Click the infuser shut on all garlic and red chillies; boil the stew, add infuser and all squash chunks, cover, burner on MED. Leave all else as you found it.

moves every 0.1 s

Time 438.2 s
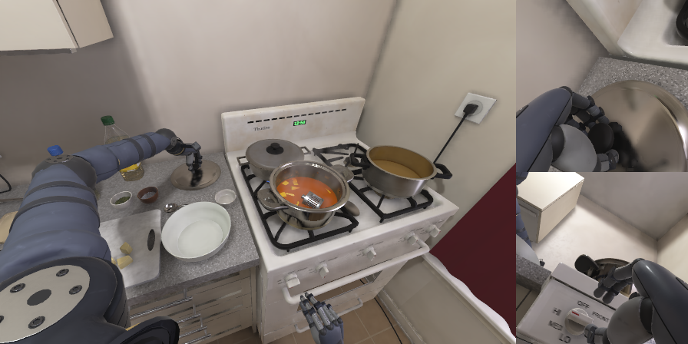C538 R537663302454499589502400500035t515522625i523572625m506572625r490540566l479539560e585631214 L435630422500600500476500403031t515474624i521427625m504431626r487438622l472429610e407564324 E532538

Lt500496499i500503499m500503499r500499500l500506500
Lt501482495i499511498m500507498
Lt503469488i499517495m500510496
L500499500t504467486i499518495m501511496
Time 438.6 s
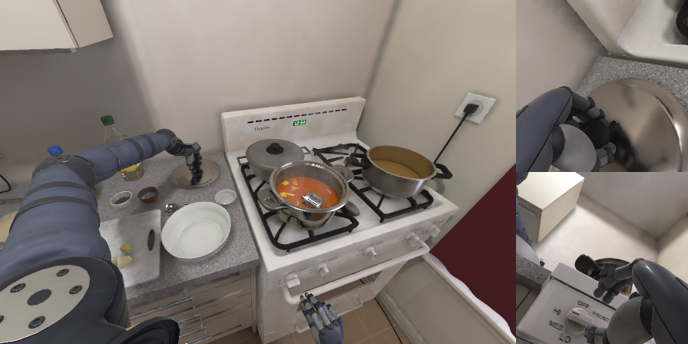C539 R537663302454499589502400500035t515522625i523572625m506572625r490540566l479539560e585631214 L435631422500600500476500403017t516465622i521433624m503434624r487435622l472433610e407564323 E532538

Lt502478492i500514497m501511497r500501500l500501500
Lt501485495i500511498m501510498r500502500l500502500
Lt500485495
hold
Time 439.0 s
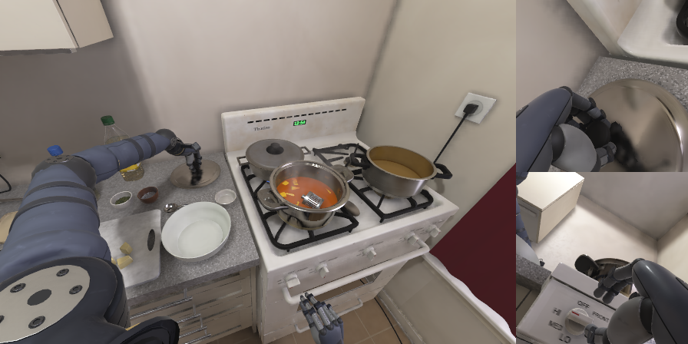C539 R537663302454499589502400500035t515522625i523572625m506572625r490540566l479539560e585631214 L435631422500600500476500403017t516466623i522434625m504435625r487437622l472435610e407564323 E532538

hold
hold
hold
L501497499
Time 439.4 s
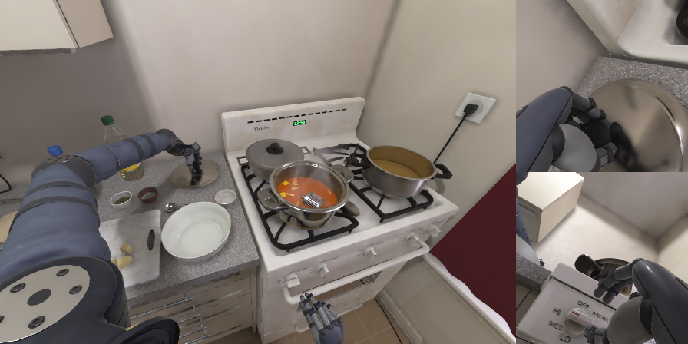C539 R537663302454499589502400500035t515522625i523572625m506572625r490540566l479539560e585631214 L435630422500600500476500403017t516467623i522434625m504435625r487437622l472435610e407564323 E532538

L501496499
hold
hold
hold
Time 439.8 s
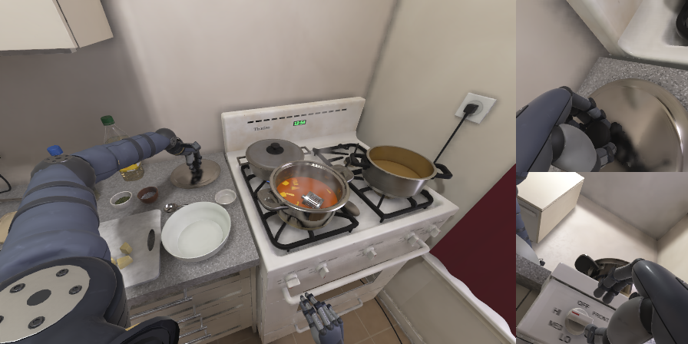C539 R537663302454499589502400500035t515522625i523572625m506572625r490540566l479539560e585631214 L435630421500600500476500403017t516467623i522434625m504435625r487437622l472435610e407564323 E532538

L500493500
L501484500
L502467498
L503451497t500479492i499512496m500510496e493485496
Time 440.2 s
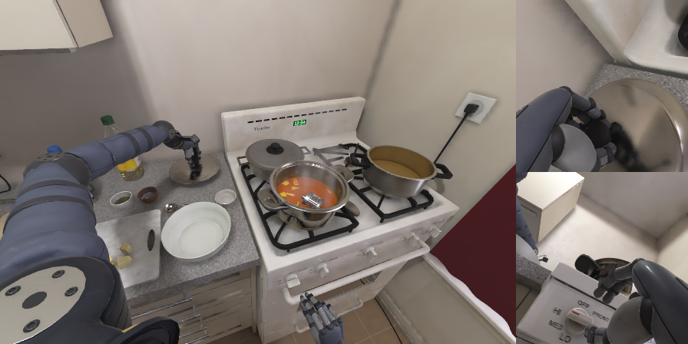C539 R537663302454499589502400500035t515522625i523572625m506572625r490540566l479539560e585631214 L435620421500600500476500403017t516466623i522434625m504435625r487437622l472435610e406562322 E532538

L503443497t501476490i499514496m501511496e495484498
L504444497t502472488i499516495m501512495e497487498
L505446498e500489500
L505446498t502473488e503489502
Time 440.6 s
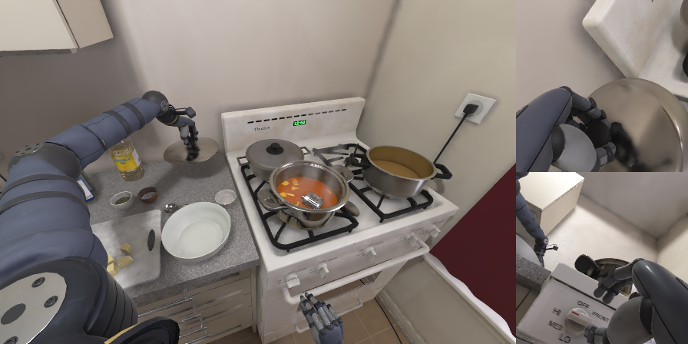C539 R537663302454499589502400500035t515522625i523572625m506572625r490540566l479539560e585631214 L437594420500600500476500403016t516466623i522435624m504434625r487437622l472435610e405555322 E532538

L513450493i498515495e503489502
L523457487
L535473481
L544488477
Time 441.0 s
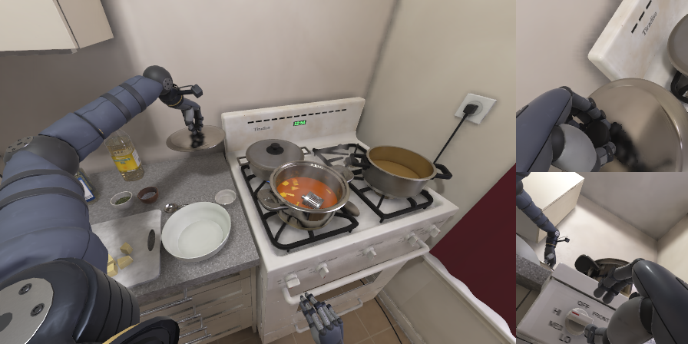C538 R537663302454499589502400500035t515522625i523572625m506572625r490540566l479539560e585631214 L451582413500600501476500403016t516466622i521435624m504434625r487437622l472435610e405552322 E532538

L548497476500500501500
L548499475
L548500475
L548499474e511495508
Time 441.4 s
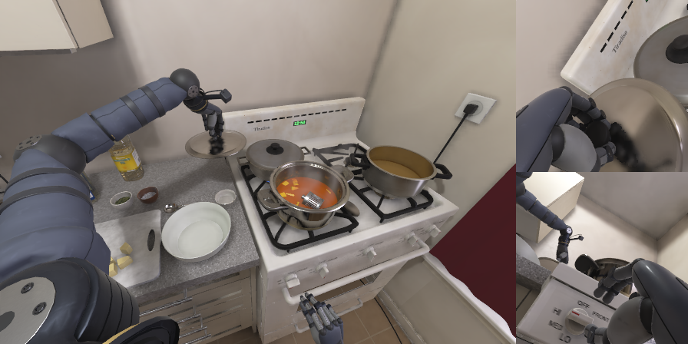C539 R537663302454499589502400500035t515522625i523572625m506572625r490540566l479539560e585631214 L469582403499600501476500403016t516466622i521435624m504434625r487437622l472435610e407553324 E532538

L548498474
L547498475
L548499475
L548499475
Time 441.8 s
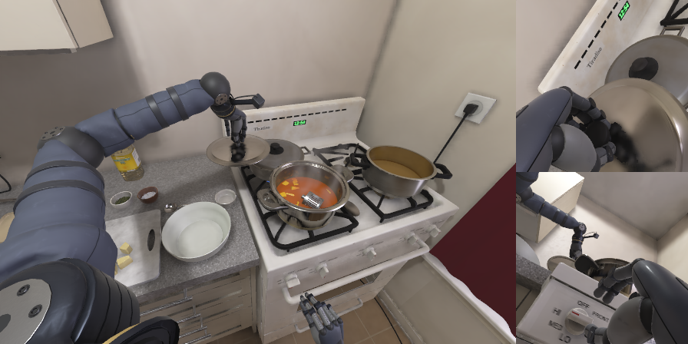C539 R537663302454499589502400500035t515522625i523572625m506572625r490540566l479539560e585631214 L490582392499600501476500403016t516466622i521435624m504434625r487437622l472435610e414551329 E532538

L548499475
L547499475e528494514
L547499474e529492513
L547498475e533493513
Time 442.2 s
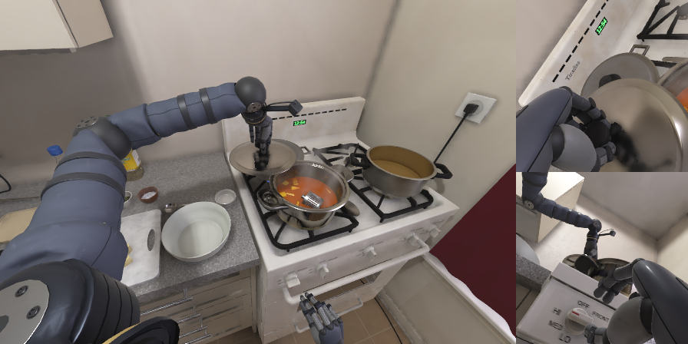C539 R537663302454499589502400500035t515522625i523572625m506572625r490540566l479539560e585631214 L511582381499600501476500403016t516466622i521435624m504434625r487437622l472435610e426549335 E532538

L548498475t501474489m501513494e538495513
L548499475e539495511
L548499475e541495509
L546500475e542496507
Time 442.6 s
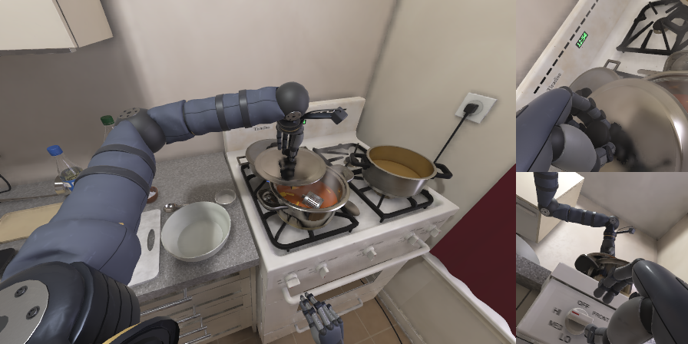C539 R537663302454499589502400500035t515522625i523572625m506572625r490540566l479539560e585631214 L532582371499600500476500403016t515466623i521435624m504434625r487437622l472435610e444546340 E532538

L541504478e536497504
L533510482
L520516488
L509520495
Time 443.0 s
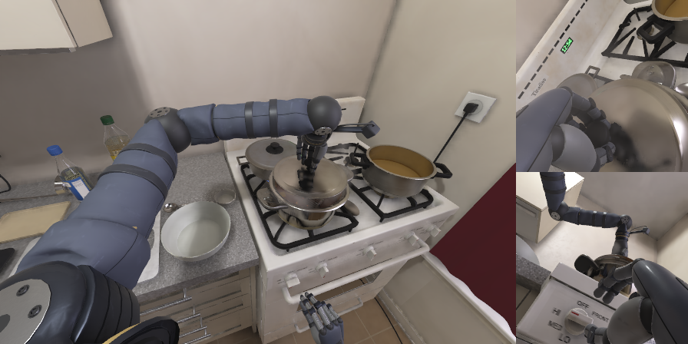C538 R537662302454499589502400500035t515522625i523572625m506572625r490540566l479539560e585631214 L544588364499600500476500403016t515466623i521435624m504434625r487437622l472435610e457547341 E532538

L502514498
hold
hold
hold
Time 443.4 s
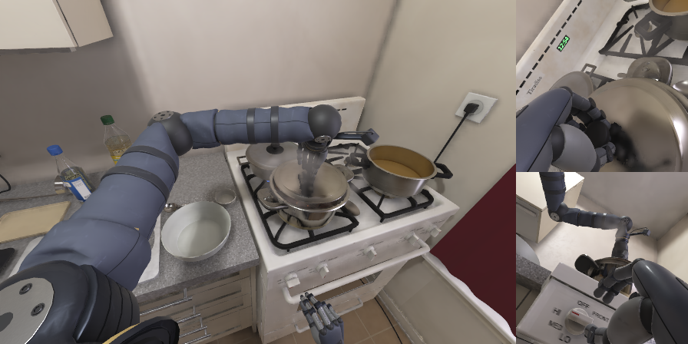C538 R537662302454499589502400500035t515522625i523572625m506572625r490540566l479539560e585631214 L545590364499600500476500403016t515466623i521435624m504434625r487437622l472435610e458549341 E532538

hold
hold
L499500501
hold
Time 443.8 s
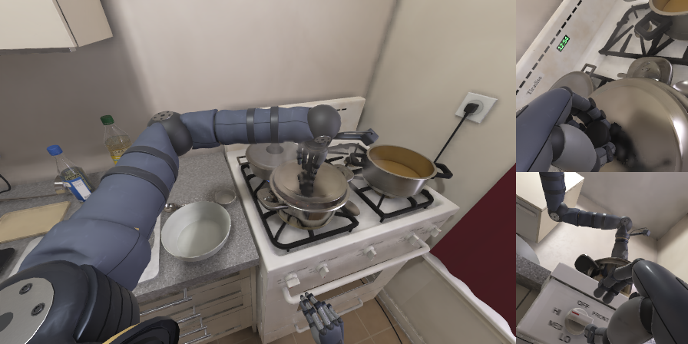C539 R537662302454499589502400500035t515522625i523572625m506572625r490540566l479539560e585631214 L544591364499600500476500403016t515466623i521435624m504434625r487437622l472435610e458549341 E532538

hold
hold
L500500499
L500502498
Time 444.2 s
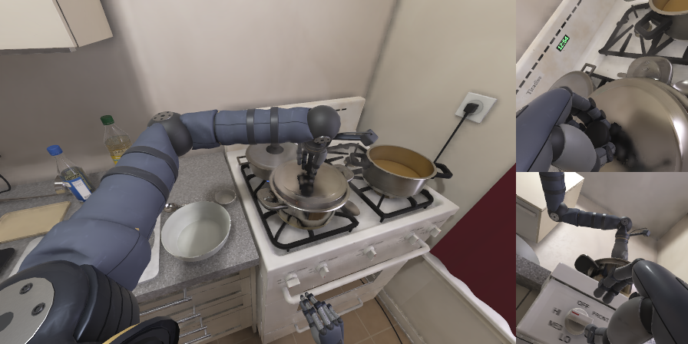C539 R537662302454499589502400500035t515522625i523572625m506572625r490540566l479539560e585631214 L545591364499600500476500403016t515466623i521435624m504434625r487437622l472435610e458549341 E532538

L500504498
L500504498t502475489m500514494
L500504499
L500504499
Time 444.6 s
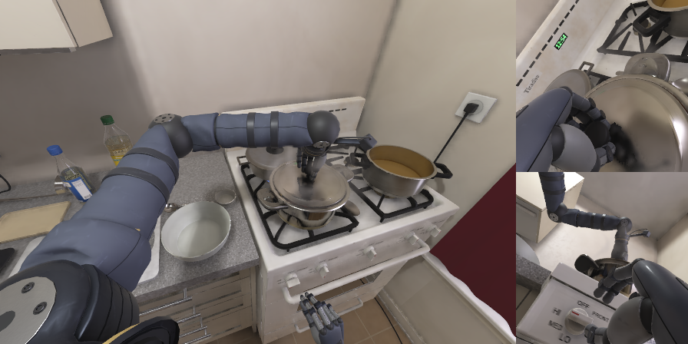C539 R537662302454499589502400500035t515522625i523572625m506572625r490540566l479539560e585631214 L545593364499600500476500403016t515466622i521435624m503435625r487437622l472435610e458550342 E532538

L500504499
L500504499
L500506499
L500498500
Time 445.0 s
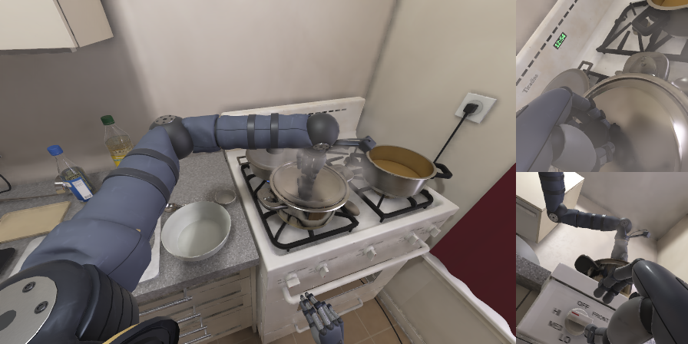C538 R537662302454499589502400500035t515522625i523572625m506572625r490540566l479539560e585631214 L545594364499600500476500403016t515465622i521434624m503434625r487437622l472435610e458551342 E532538

Lt502476490i499517494
hold
hold
hold
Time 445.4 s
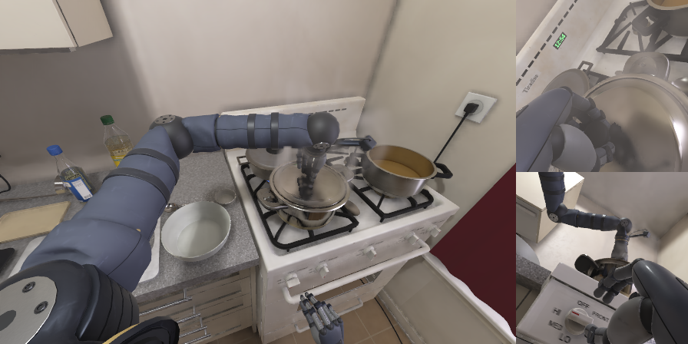C538 R537662302454499589502400500035t515522625i523572625m506572625r490540566l479539560e585631214 L545594364499600500476500403016t515465622i521435624m503435625r487437622l472435610e458551342 E532538

hold
L499500499t501488496i500508498m501507498
Lt500499500i500500501m500501500
Lt500502500i500499500m500499500r500498500l500498500
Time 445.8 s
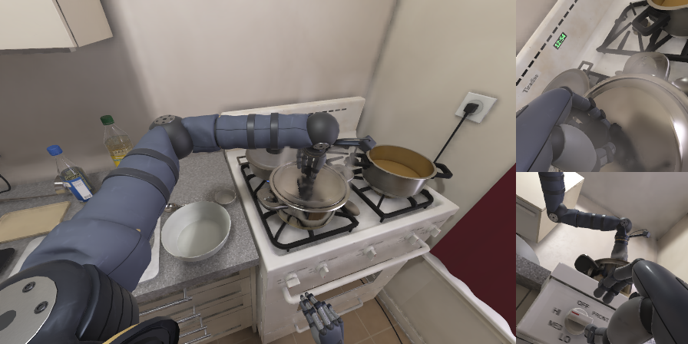C539 R537662302454499589502400500035t515522625i523572625m506572625r490540566l479539560e585631214 L545594364499600500476500403018t516467623i521433625m503434625r487437622l472435610e457551342 E532538

Lt500503500i499498500m500497500r500497500l500497500
Lt500503500i499497500m500497500r500495500l500495500
Lt499511501i500492500m500492500r500489500l500489500
Lt499524502i500481500m501485500r500482500l499481500
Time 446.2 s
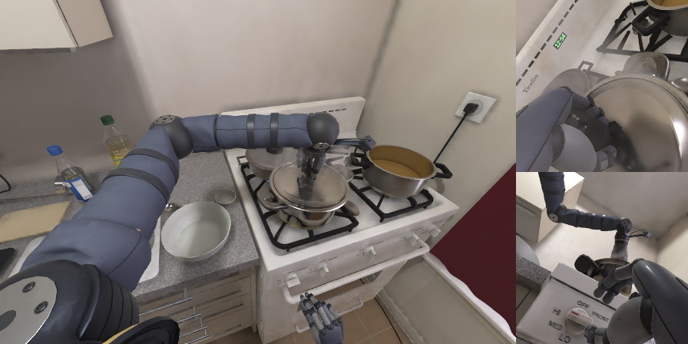C538 R537662302454499589502400500035t515522625i523572625m506572625r490540566l479539560e585631214 L545594364499600500476500403032t515473623i521426625m503427625r487428622l472425610e458551342 E532538

Lt500527501i500480500m501483500r500484500l500485499
Lt500518500i500491500m501491500
Lt500503500i500501500m500498500r500497500
R497499506500500499500 L500489499
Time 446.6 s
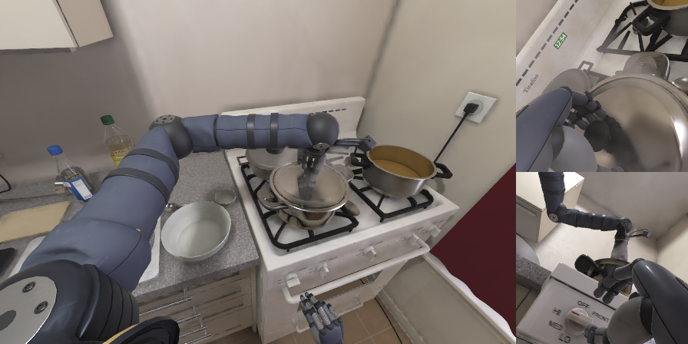C538 R537662302454499589502400500035t515522625i523572625m506572625r490540566l479539560e585631214 L544594364499600500476500403064t515494624i521414625m504415625r487415622l472414609e457551342 E532538

R491499516501500497500 L499469499t500496500
R490499517501500497500 L493459493t500498500
R495499509 L483464483
L474474474e478486497
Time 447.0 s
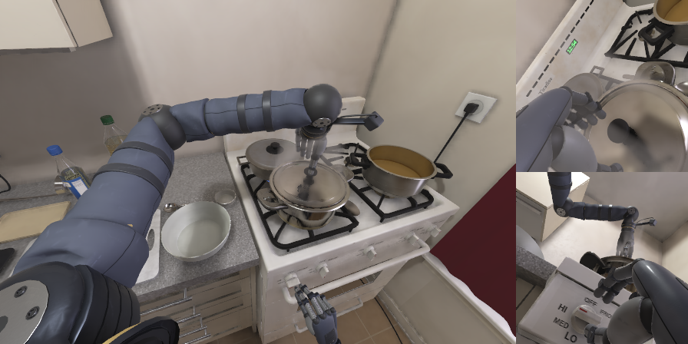C539 R534662307454500589499400499035t515522625i523572625m506572625r490540566l479539560e582631218 L538577357500600501476501403061t515491624i521415625m504415625r487415622l472414609e452543341 E532538

L468484469e474489496
L466489467
L466491467
R498500503 L466491467
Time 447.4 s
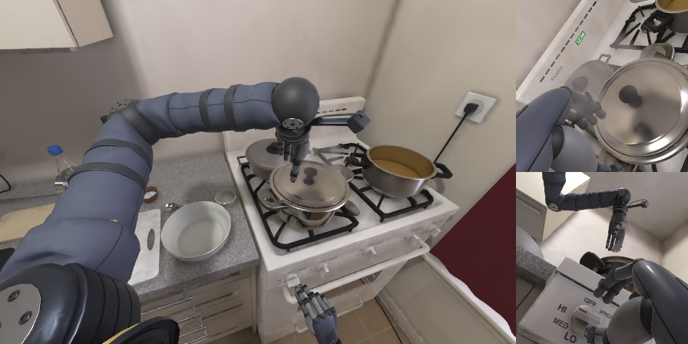C538 R534662308454500589499400500035t515522625i523572625m506572625r490540566l479539560e583631218 L525573344500600501476501403061t515491624i521415625m504415625r487415622l472414609e443542339 E532538

R495500508 L467491467e474492493
R494500512 L467491467e472485490
R493500513 L466491467e471481487
R495500510 L473493474e477482487
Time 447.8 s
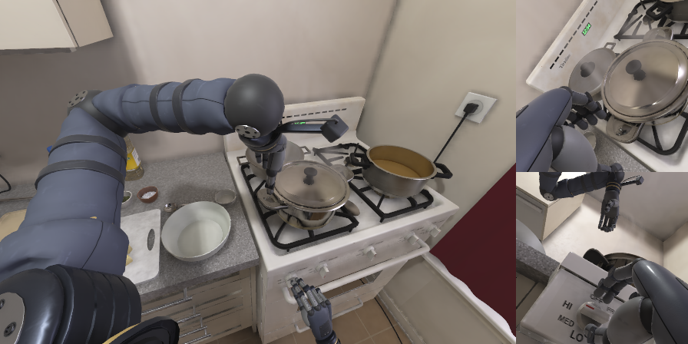C538 R532662313454500589499400499035t515522625i523572625m506572625r490540566l479539560e579631223 L511569331500600501476501403061t515491624i521415625m504416625r487415622l472414609e431536335 E532538

R497500504 L487497487
R500500501
hold
Rt500505500i500495500m500495500
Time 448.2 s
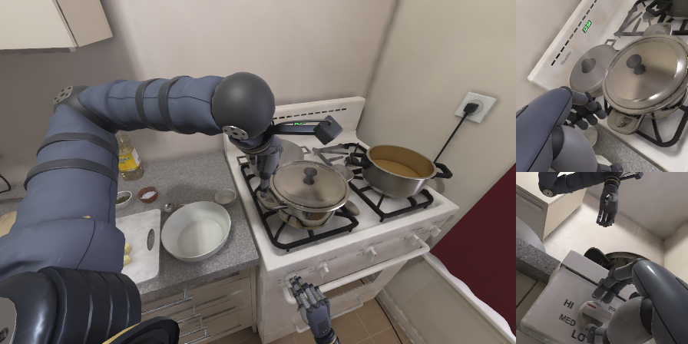C539 R531662313454500589499400500035t515522625i523572625m506572625r490540566l479539560e578631223 L509569329499600501476500403061t515491624i521415625m504416625r487415622l472414609e428534333 E532538

hold
Rt500505500i500495500m500495500
Rt500505500i500495500m500495500
Rt499504500i500495500m500495500
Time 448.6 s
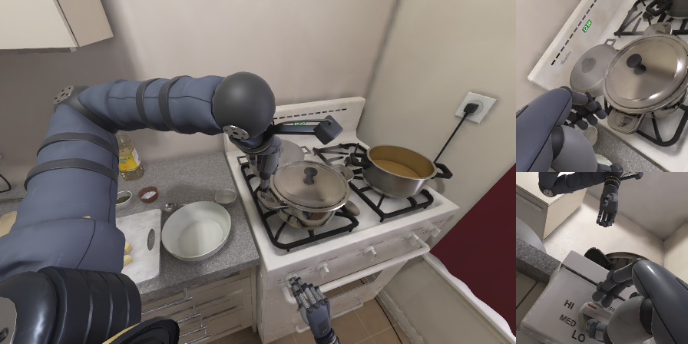C538 R531662313454500589499400500021t516529625i523565625m506565625r490540566l479539560e578631223 L509569329499600500476500403061t515491624i521415625m504416625r487415622l472414609e429534333 E532538

Rt499504500i500495500m500495500
Rt500504500i500495500m500495500
Rt500505500i500495500m500495500
Rt500505500i500495500m500495500
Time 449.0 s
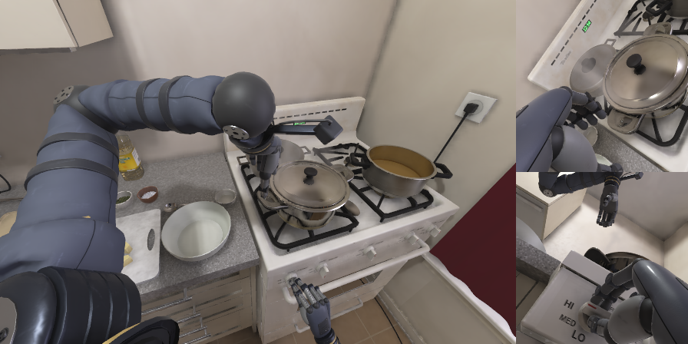C538 R531662313454500589499400500010t515534625i523559626m506559626r490540566l479539560e578631223 L509569329499600500476500403061t515491624i521415625m504416625r487415622l472414609e429534333 E532538

Rt500505500i500494500m500494500
Rt500502499i500499499m500499499
Rt501506498i499497499m500497498r500500499l500500499
Rt501510496i499496498m500496497r500500497l501500497
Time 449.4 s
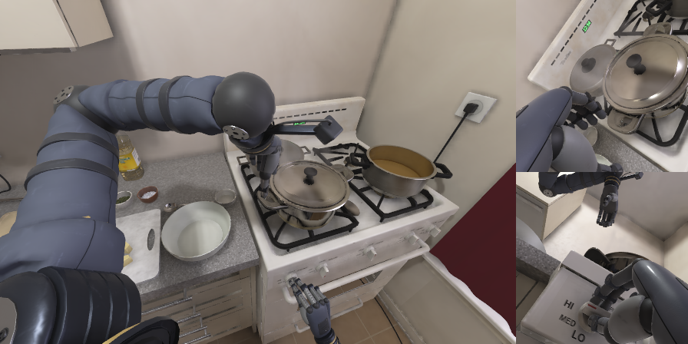C538 R531662313454500589499400500008t515535625i524558626m507558626r490540565l478539559e578631223 L509569329499600500476500403061t515491624i521415625m504415625r487415622l472414609e429534333 E532538

Rt501509497
Rt501509497i499495498m499495498r500500497l501501497
Rr500500497l501501497
Rr500500497
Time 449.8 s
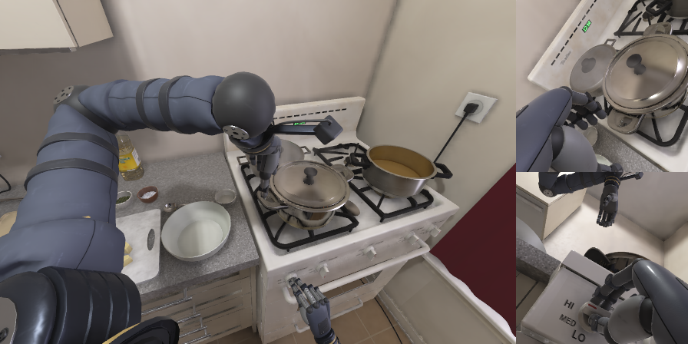C538 R531662313454500589499400500007t515535624i523557625m506557625r490540561l479540555e578631224 L509569329499600500476500403061t515491624i521415625m504416625r487415622l472414609e429534333 E532538

Rr500500497l500500498
hold
R500500499501500496500r500501497l500500498
R500500499503500489500
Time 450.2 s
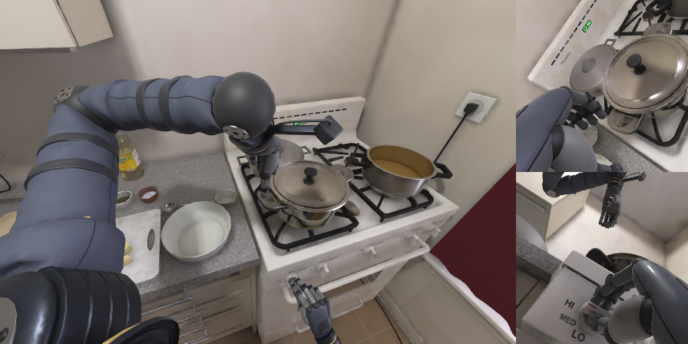C538 R531662313454501589494400498007t515535624i523557625m506557625r491541558l479540553e579631223 L509569329499600500476500403061t515491624i521415625m504416625r487415622l472414609e429534333 E532538

R500500499505500484500
R501501500506500482500r499501498l500501499
R500500499506500482500
R500500499505500482500t499508498i499493498r499501499
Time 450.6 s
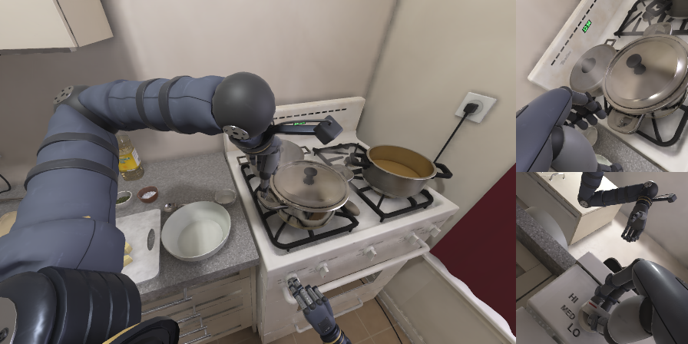C538 R531662313455506589465407489007t516535624i523558626m506556625r490542556l478541552e587628223 L509569329499600500476500403061t515491624i521415625m504416625r487415622l472414609e429534333 E532538

R500500499505499482500r500502499l500501499
R500500499505499483500
R500500499506500483500
R500500499506500482500
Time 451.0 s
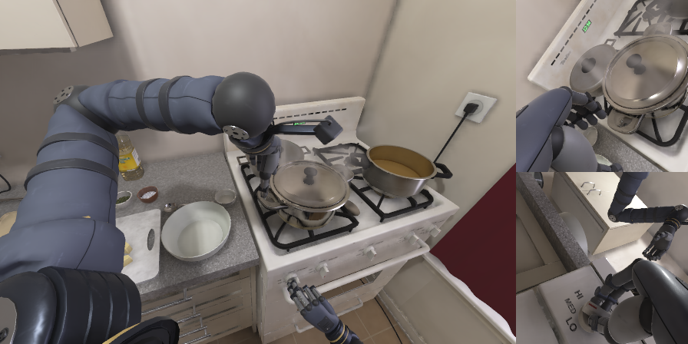C538 R531662313457510590445419482007t515535624i523558626m506557625r490543556l478542551e592625222 L509569329499600500476500403061t515491624i521415625m504416625r487415622l472414609e429534333 E532538

R501500500504500486500e514491501
hold
hold
hold
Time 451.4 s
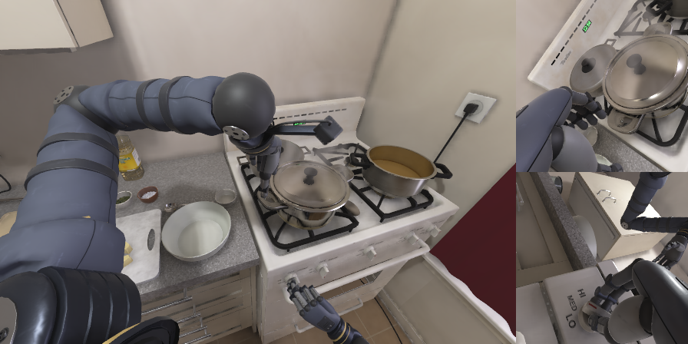C538 R531662313458512590438424481007t515535624i523558626m506557625r490543556l478542551e595623223 L509569329499600500476500403061t515491624i521415625m504416625r487415622l472414609e429534333 E532538

Rt500504499i500497499m500498499
R501501500500500500500t501500500i500500501m500499500
Rt500498500i500502500m500501500
R500500500t500497500i499502500m500502500
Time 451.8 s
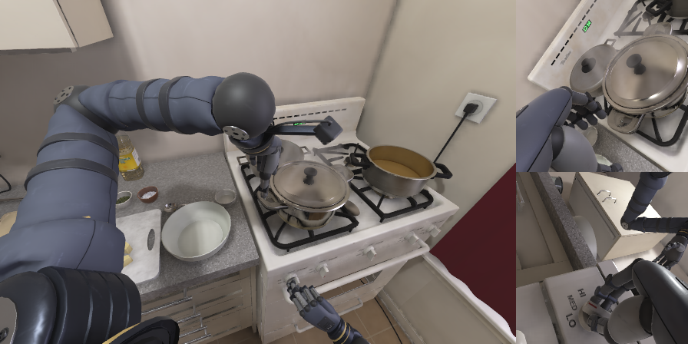C538 R531662313458512590437425480011t515534625i523560626m506559626r490543556l478542551e595623223 L509569329499600500476500403061t515491624i521415625m504416625r487415622l472414609e429534333 E532538

Rt500496500i500503499m500504499
Rt500492500i500508499m500508499r500499502l500499501
Rt500489500i500511500m500512500r500496504l501498505
Ri500509500r500499505l500499504
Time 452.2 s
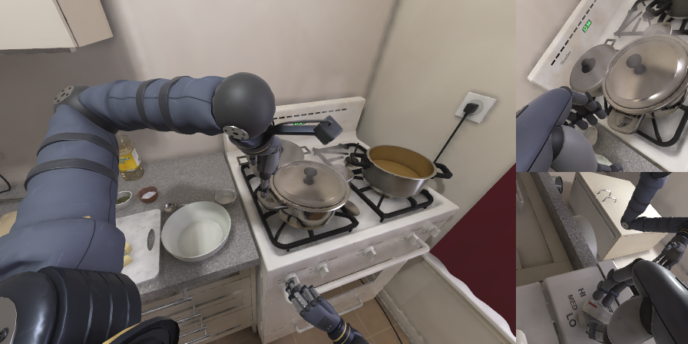C538 R531662313458512590437424481030t515524625i523570626m506569625r490541559l478540554e595623223 L509569329499600500476500403061t515491624i521415625m504416625r487415622l472414609e428534333 E532538

Rr500499503l500499503
Rr500501504l500499504
Rl501499504
Rr500501503
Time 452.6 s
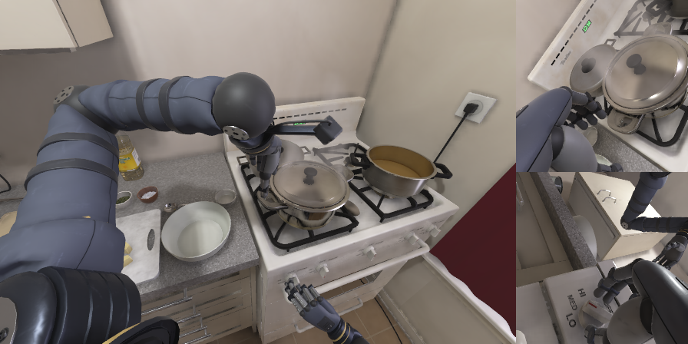C538 R531662313458512590438424481036t515521624i523572626m506572626r490541563l478539558e595623223 L509569329499600500476500403061t515491624i521415625m504416625r487415622l472414609e428534333 E532538

R503499492r500500502
R510497478l500500501
R516496468r500499501
R517495465r500499501
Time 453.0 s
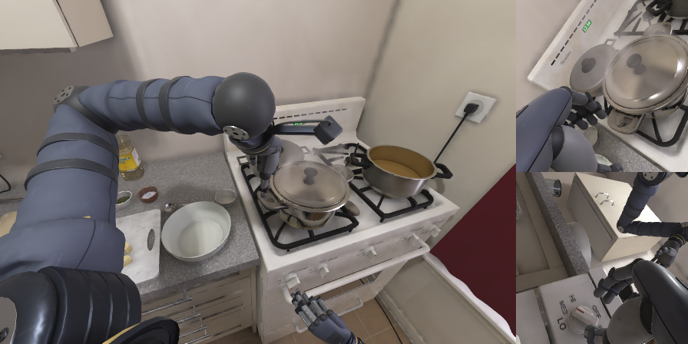C538 R536661303458512590437424481036t515521625i524572626m506572626r490541565l478539560e601622215 L509569329499600500476500403061t515491624i521415625m504415625r487415622l472414609e428534333 E532538

R516496465
R516496467
R512497475
R505498488
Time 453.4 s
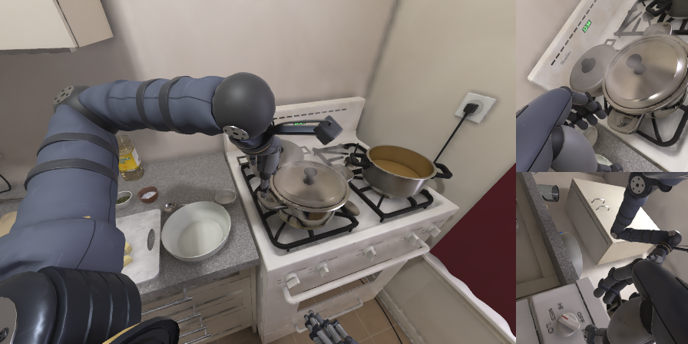C538 R542659291458512590437425481036t515521625i524572626m506572626r490540566l478539560e607618204 L509569329499600500476500403061t515491624i521415625m504416625r487415622l472414609e428534333 E532538

hold
hold
hold
hold
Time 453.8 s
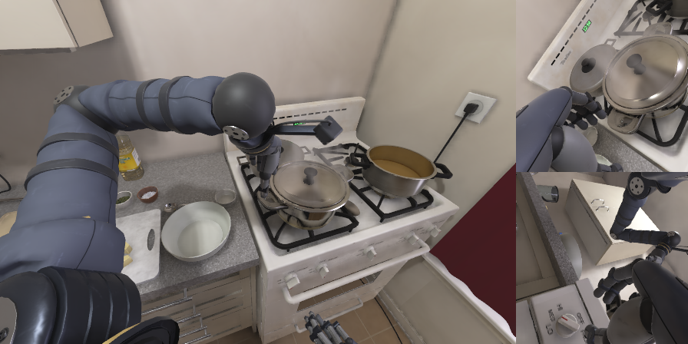C538 R542659291458512590437424480036t515521625i524572626m506572626r490540566l478539560e608618203 L509569329499600500476500403061t515491624i521415625m504415625r487415622l472414609e429534333 E532538

hold
hold
hold
hold
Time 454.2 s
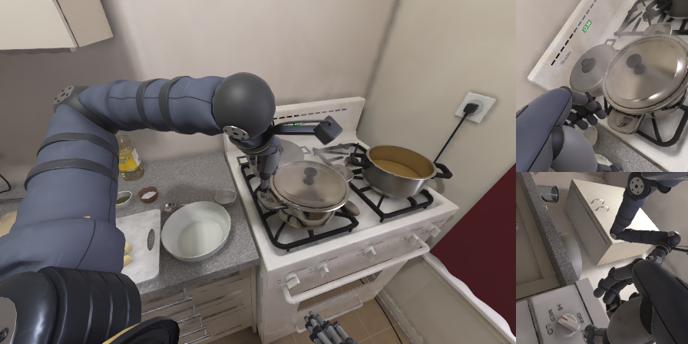C538 R542659291458512590437424480036t515521625i524572626m506572626r490540566l478539560e608618203 L509569329499600500476500403061t515491624i521415625m504416625r487415622l472414609e428534333 E532538

hold
hold
hold
hold
